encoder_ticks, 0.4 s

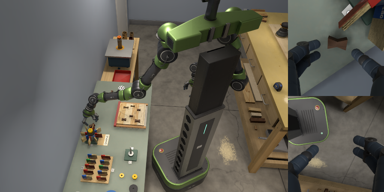R joints -29 -34 124 24 -110 30, 199 -94 143, 19 19 -96, 98 -3 19, 62, tips 0 -41 146, 12 38 146, -12 38 146. L joints 62 21 56 -32 -50 -125, 300 720 60, 0 -2 -100, -20 98 -2, 56, tips 0 37 145, 12 -36 146, -12 -36 147. Torso joints 817. Base. Camera -903 843 1575, 62 -30 -73, -42 -91 1
1716,1663,3463,2320,792,2390,62,0,-41,146,12,38,146,-12,38,146,2751,2284,2684,1684,1483,628,56,0,37,145,12,-36,146,-12,-36,147,817,0,0,2048

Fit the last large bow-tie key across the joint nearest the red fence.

1717,1663,3463,2320,792,2390,62,0,-40,145,12,38,147,-12,39,146,2754,2324,2553,1640,1559,700,48,0,32,145,12,-32,146,-12,-32,147,817,0,0,2048
